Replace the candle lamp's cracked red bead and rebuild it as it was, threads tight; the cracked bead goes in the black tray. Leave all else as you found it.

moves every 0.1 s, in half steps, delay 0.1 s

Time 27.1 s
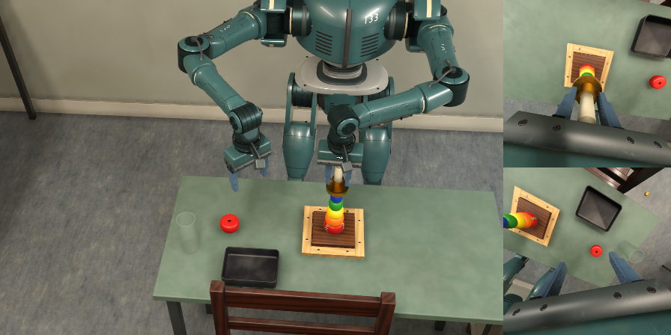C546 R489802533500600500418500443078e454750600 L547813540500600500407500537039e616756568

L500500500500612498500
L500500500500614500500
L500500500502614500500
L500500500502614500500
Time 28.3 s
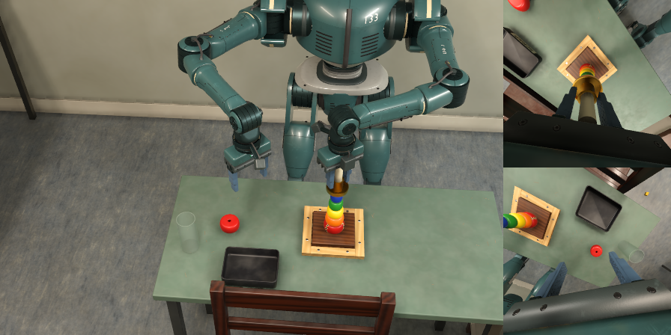C546 R489802533500600500418500443078e454750600 L547813540500600500593500536039e616757568

L498500500500614500500
L500500500502614500500
L500500500502606500500
L500500500500568500500
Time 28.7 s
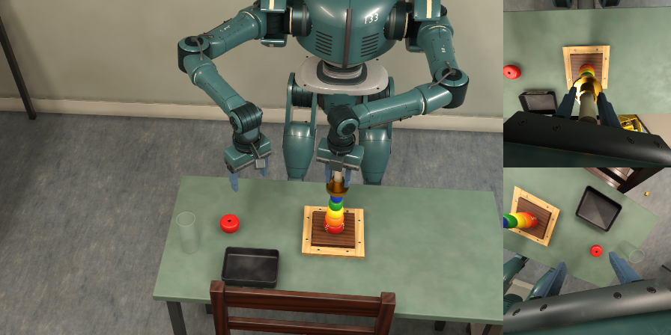C546 R489802533500600500418500443078e454750600 L547813540500600501585500448039e616758568

hold
hold
hold
L500500500500454500484
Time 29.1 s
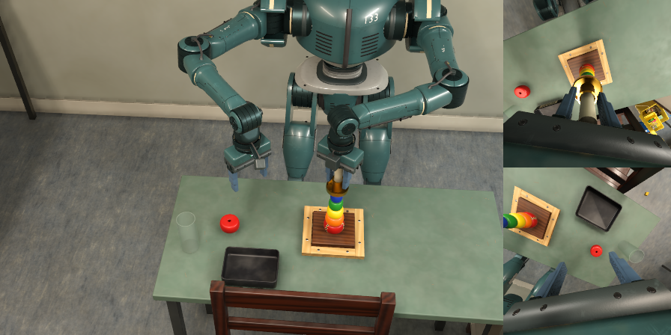C546 R489802533500600500418500443078e454750600 L547813540500600500579500438038e616758568

L500500500500408500500
L500500500500388500500
L500500500500386500500
L500500500498386500500
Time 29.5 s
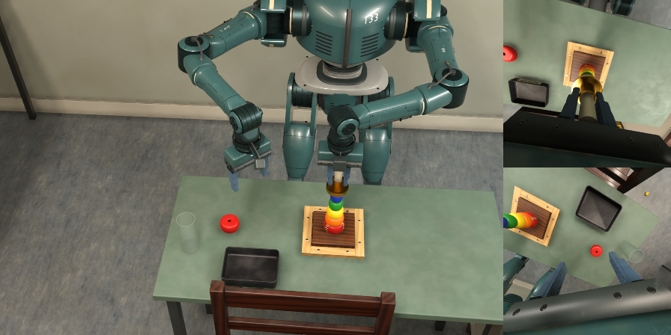C546 R489802533500600500418500443078e454750600 L547813540500600501600500508029e616758568

L500500500498388500500
L500500500498386502490
L500500500498386502500
L500500500500386502500e502494500
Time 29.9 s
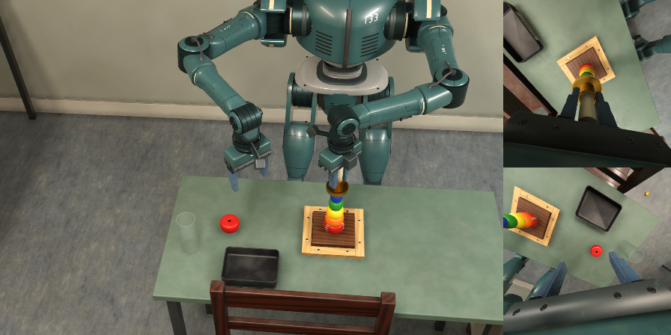C546 R489802533500600500418500443078e454750600 L547813540500600500561500579029e616757568

L500500500498388502500
L500500500498386500500
L500500500498386500500
L500500500498386500500
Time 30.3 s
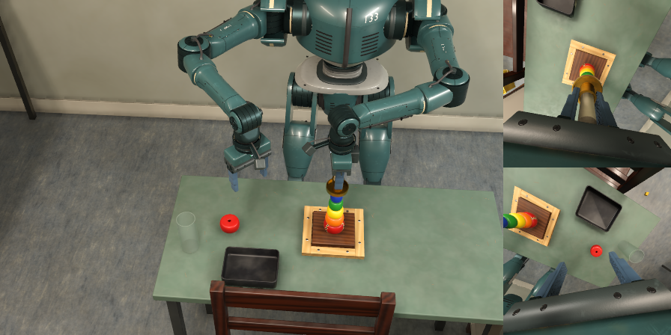C546 R489802533500600500418500443078e454750600 L547813540500600500493500600029e616757568

L500500500498386500500
L500500498498386500500
L500500498498386500500
L500500498498386500500
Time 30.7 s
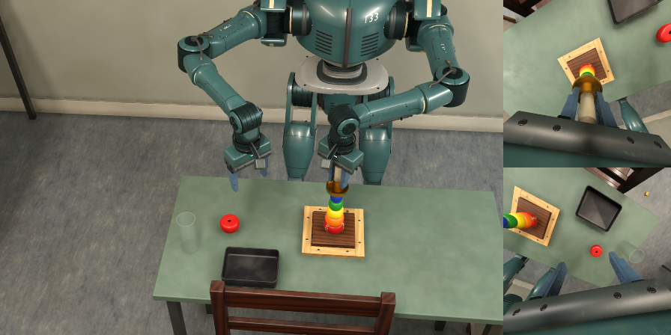C546 R489802533500600500418500443078e454750600 L547813540500600500421500562029e616756568

L500500498498388500500
L500500498498386500500
L500500498498386500500
R500500500 L500500498498386500500
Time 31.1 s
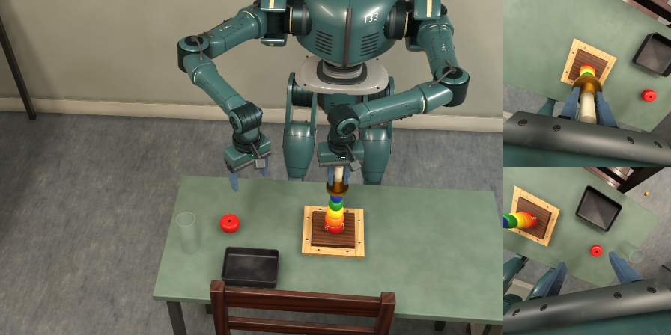C546 R489802533500600500418500443078e454750600 L547813540500600500404500473029e616756568

L500500498498386500500e498492500
L500500498498386500500
L500500498498386500500
L500500498498386502500
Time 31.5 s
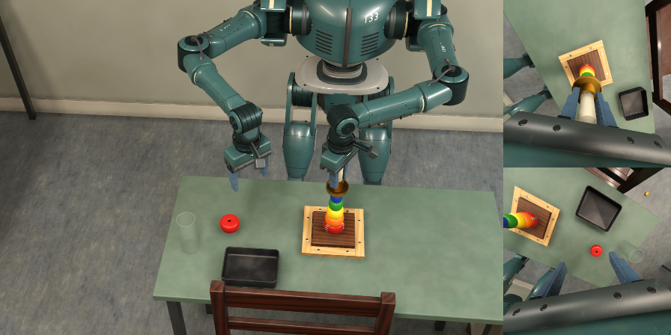C546 R489802533500600500418500443078e454750600 L547813540501600500455501411029e615755568

L500500498498394502500
L500500500498432500500
hold
hold
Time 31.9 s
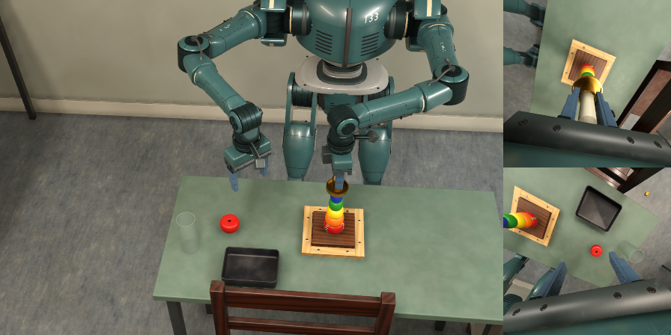C546 R489802533500600500418500443078e454750600 L547813540500600501505501400029e616755568

hold
L500500500500546500510
L500500498500592500500
L502500498500612500500
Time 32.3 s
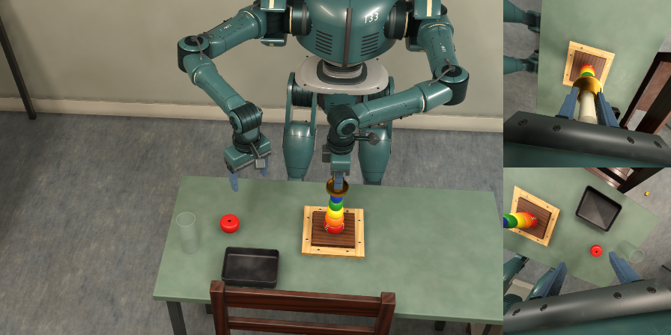C546 R489802533500600500418500443078e454750600 L547813540500600501482501402037e616755568

L500500500500612498500
L500500502500614498500
L500500502500614500500
L500500500500614500500
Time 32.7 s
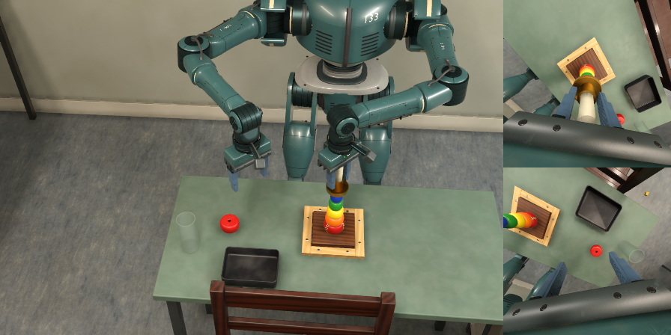C546 R489802533500600500418500443078e454750600 L547813540500600500410500456039e616756568

L500500500500614500500
L498500500500614500500
L500502500500614500500
L500502500500614498500
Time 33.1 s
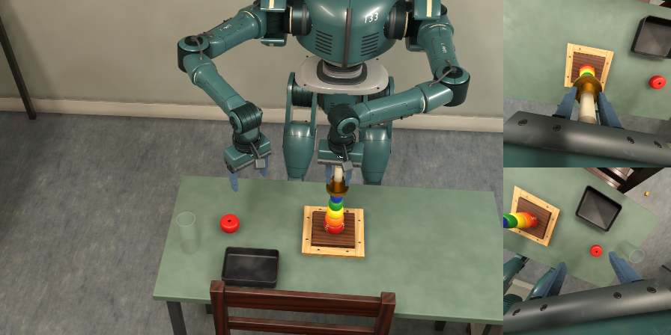C546 R489802533500600500418500443078e454750600 L547813540499600499407500537039e616756568

L500500500502614498500
L498498500502614500500
L500500500500612500500
L500500500500614500500
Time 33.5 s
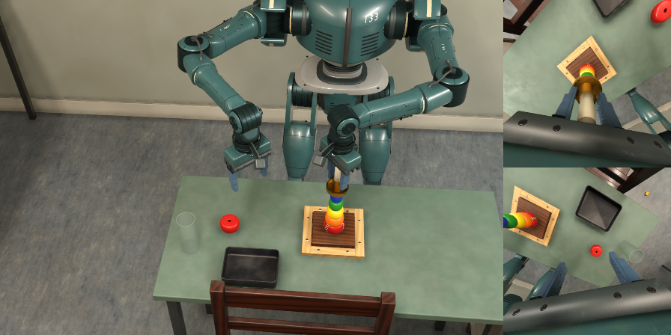C546 R489802533500600500418500443078e454750600 L546813540499600500455500589039e616756568

L500500500500614500500
L500500500500614500500
L500500500500614498500
L500500500500614498500
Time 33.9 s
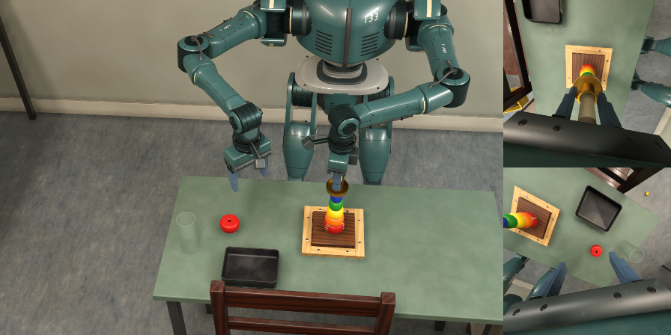C546 R489802533500600500418500443078e454750600 L547813540499600500546500589039e616757568

L500500500502612498500
L500500500502612500500
L500500500502614500500
L500500500500614500500
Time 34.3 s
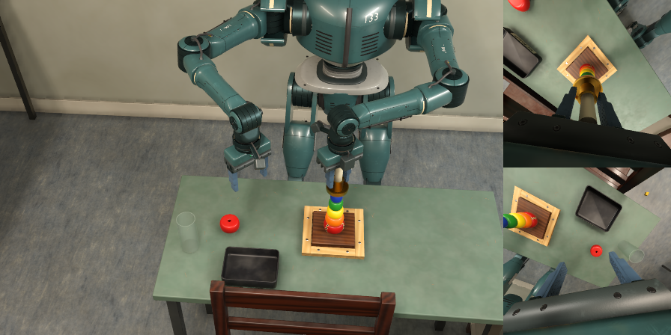C546 R489802533500600500418500443078e454750600 L547813540500600501596500526039e616757568

L500500500500614500500
L500500500500614498500
L502500500500606498500
L500500500500566500500
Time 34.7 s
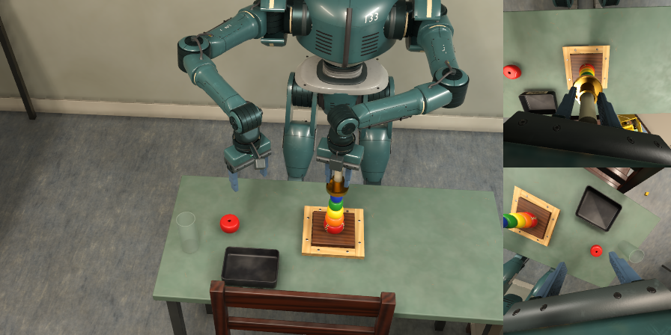C546 R489802533500600500418500443078e454750600 L547813540500600500589500455039e616757568

L500500500500526500500
hold
hold
L500500500500452500484
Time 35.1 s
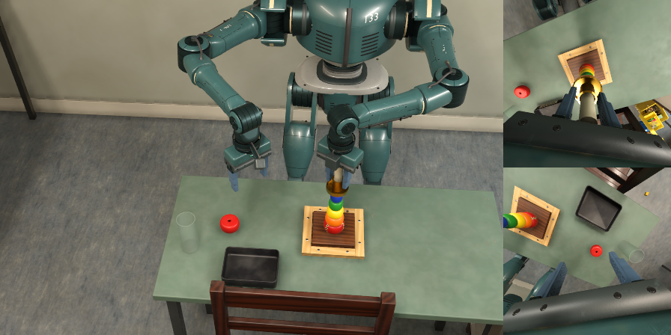C546 R489802533500600500418500443078e454750600 L547813540500600500579500438039e616757568

L500500500500406500500
L500500500500388502500
L500500500500388502500
L500500500500386500500
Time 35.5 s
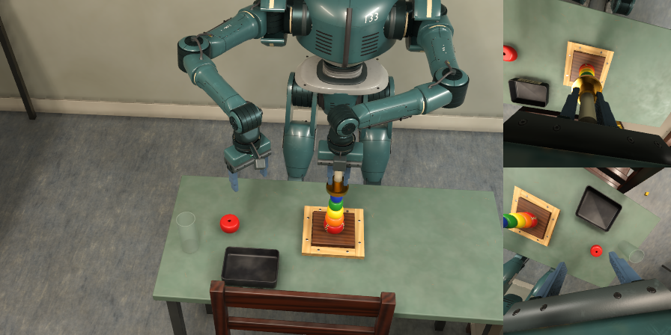C546 R489802533500600500418500443078e454750600 L547813540500600501600500507029e616757568

L500500500500386500500
L500500500498386500490
L500500500498386500500
L500500500498386500500
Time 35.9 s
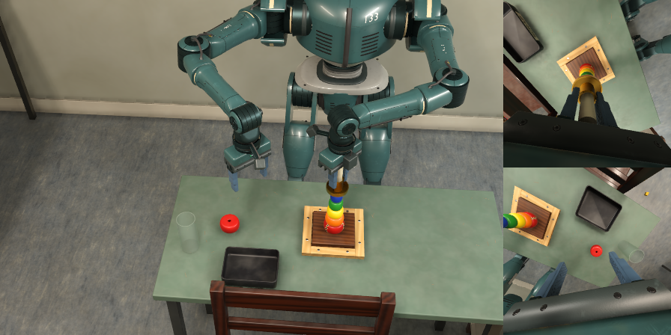C546 R489802533500600500418500443078e454750600 L547813540500600501561500579029e616757568

L500500500498386502500
L500500500498386502500
L500500500498386500500e504490502
L500500500498386500500
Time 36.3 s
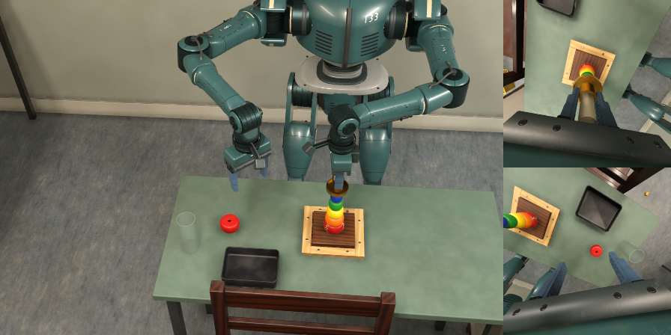C546 R489802533500600500418500443078e454750600 L547813540500600501482499598029e616756568

L500500500498388500500
L500500498498388500500
L500500498498386500500
L500500498498386500500
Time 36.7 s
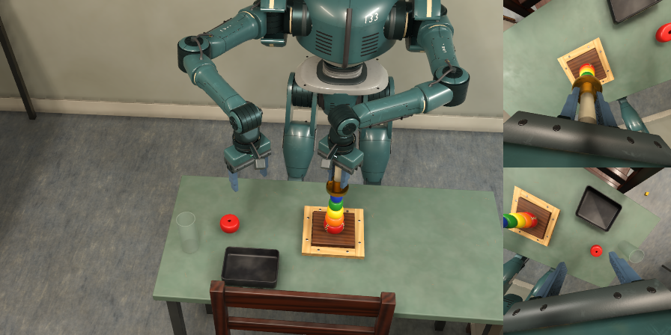C546 R489802533500600500418500443078e454750600 L547813540500600501422499562029e616756568

L500500498498386500500
L500500498498386500500
L500500498498386498500
L500500500498386498500
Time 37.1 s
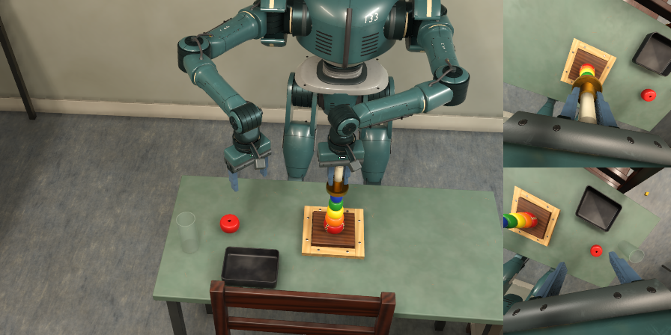C546 R489802533500600500418500443078e454750600 L547813540500600501401500483029e616756568

L500500500498386500500
L500500500498386500500
L500500498498386500500
L500500498498386500500
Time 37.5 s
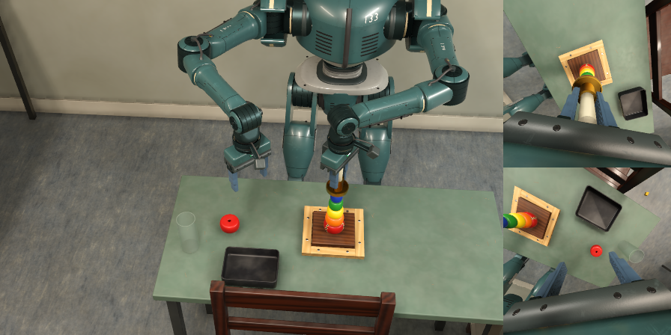C546 R489802533500600500418500443078e454750600 L547813540500600500455500410029e616755568

L500500498498394500500
L500500500498432500500
hold
hold
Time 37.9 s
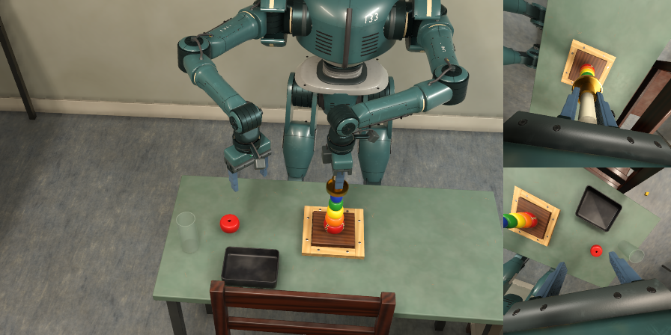C546 R489802533500600500418500443078e454750600 L547813540500600501504501400029e616755568

hold
L500500498500546500510
L500500498500592500509
L500500500498612500500
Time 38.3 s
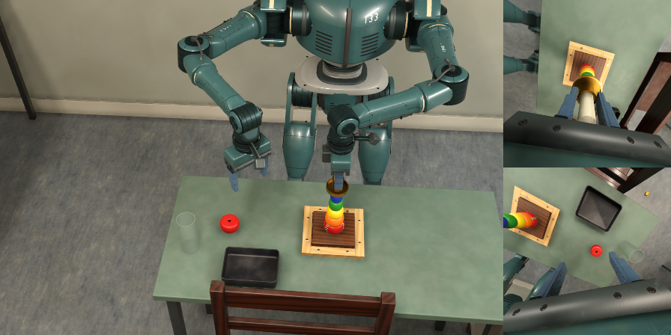C546 R489802533500600500418500443078e454750600 L547813539500600501473501404038e616755568

L500500502498614500500
L500500500500612498500
L500500500500614498500
L500500500500614500500
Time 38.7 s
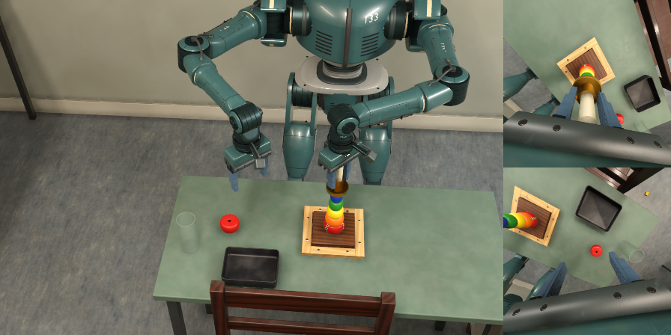C546 R489802533500600500418500443078e454750600 L547813540500600499410500456038e616755568

L500500500502614500500
L500500500502614498500
L498500500500614498500
L500500500500614500500
